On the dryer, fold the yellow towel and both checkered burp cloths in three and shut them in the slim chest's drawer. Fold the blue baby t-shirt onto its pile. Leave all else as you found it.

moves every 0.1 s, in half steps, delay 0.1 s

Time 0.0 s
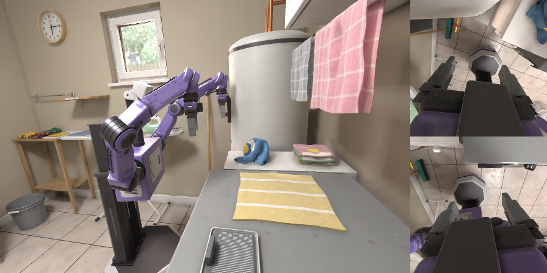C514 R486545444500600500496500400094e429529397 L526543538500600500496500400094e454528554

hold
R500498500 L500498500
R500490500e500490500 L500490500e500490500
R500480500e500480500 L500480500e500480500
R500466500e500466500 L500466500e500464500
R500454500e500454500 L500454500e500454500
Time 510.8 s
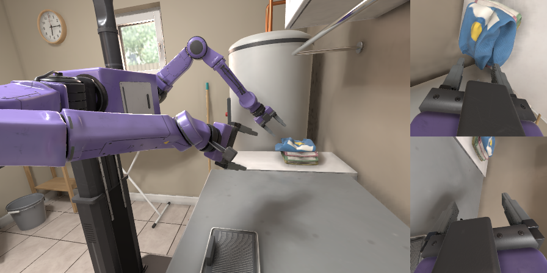C514 R529545379578542547536409522094e427505297 L591557477573568497432573503059e497456480

L516538511498502470500e533546508
L523540507497502474500e534552504
L526538503498500477500e532554499
L527534501499500481500e527552493
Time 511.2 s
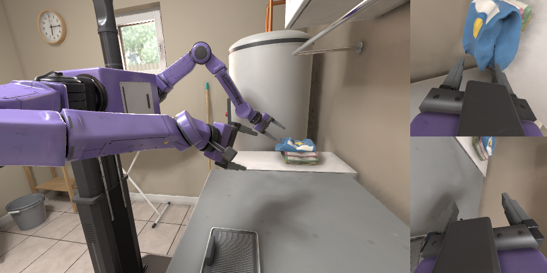C514 R529545379578542547536409522094e427505297 L593563479583556495444583503059e501463480

L525528501500500485500
L521520498499500489500
L517512499
L511506499499500496500
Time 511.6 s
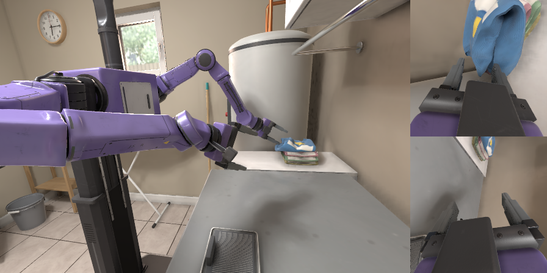C514 R529545379578542547536409522094e427505297 L597567479587550495450587503059e504469480

hold
hold
hold
hold
hold
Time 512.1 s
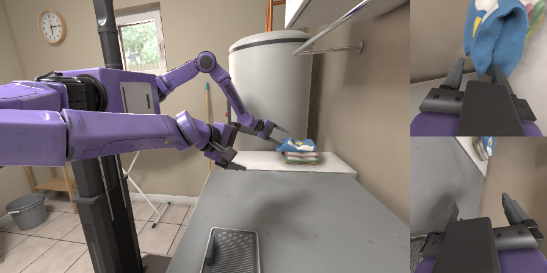C514 R529545379578542547536409522094e427505297 L598567479587549495452587503059e505470480

hold
L497496503501494498497
L495492511500488494493
L493492523501478488500
L495494532500472485497
L499500539501468484500
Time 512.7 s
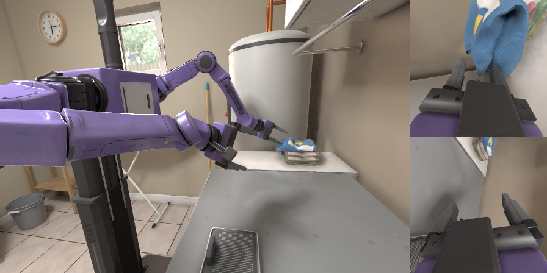C514 R529545379578542547536409522094e427505297 L597567481589546501454589500049e504470475

L505506539500468485496
L518510532501472488500
L529510523503478490500
L533508514
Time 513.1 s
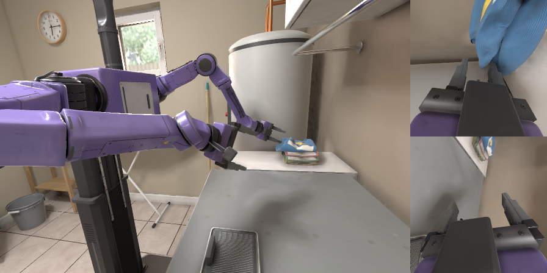C514 R529545379578542546536409522094e427505297 L599567487591539516462592493045e505475470

L533504509
L527500506
L521498506
hold
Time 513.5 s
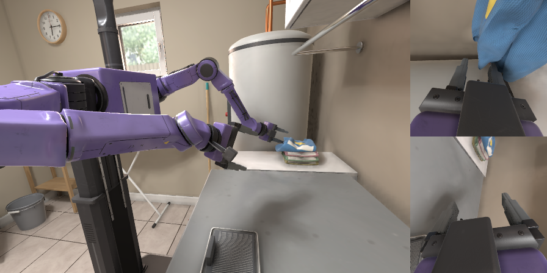C514 R529545379578542547536409522094e427505297 L603568488591537519463593493045e506479470

L506500502
hold
hold
hold
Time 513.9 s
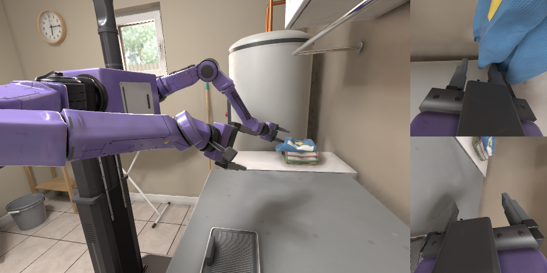C514 R529545379578542547536409522094e427505297 L604568488591537519463593493045e506479470

L490498499499502502503
L480494496498504506507
L469488491497506510500
L463484485498510514507
L465478477496516520500
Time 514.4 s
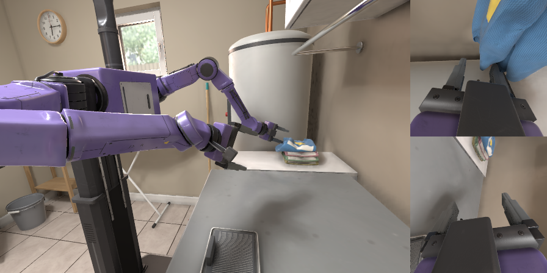C514 R529545379578542547536409522094e427505297 L602567487590540517461592493059e505475470

L472476469497524524506
L478476462498528529500
L483480458497530530505
L490484455499532531500
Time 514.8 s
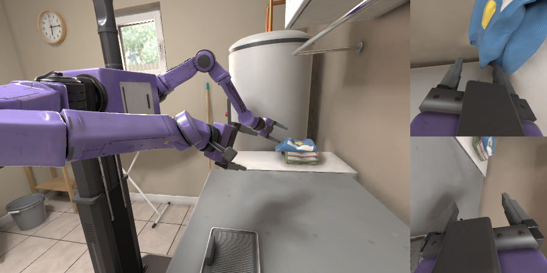C514 R529545379578542547536409522094e427505297 L597563482585552505448585498070e502466476

L496490455499530531500
L503494459500528527500
L505496468502522521500
hold
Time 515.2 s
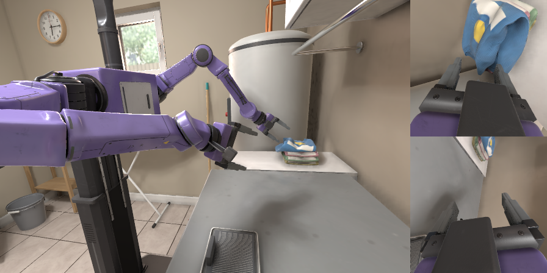C514 R529545379578542547536409522094e427505297 L597562476577563494437578505070e501463484

L503498490500508508503
hold
hold
hold
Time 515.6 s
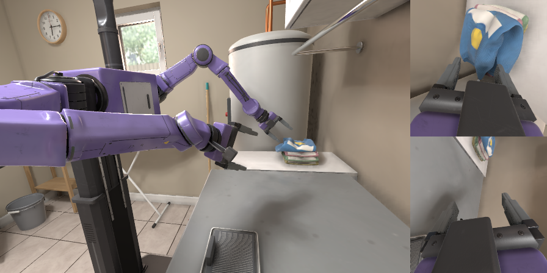C514 R529545379578542547536409522094e427505297 L597562474574567491434574508073e501463486

hold
hold
hold
L487500500500502494504
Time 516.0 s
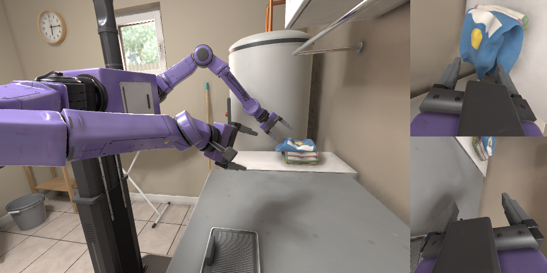C514 R529545379578542547536409522094e427505297 L597562474574567491434574508073e501463486

L474502505499504489512
L457506506497508480500e494490534
L446512507496510472506e500498544
L443528504493512467500e510518545
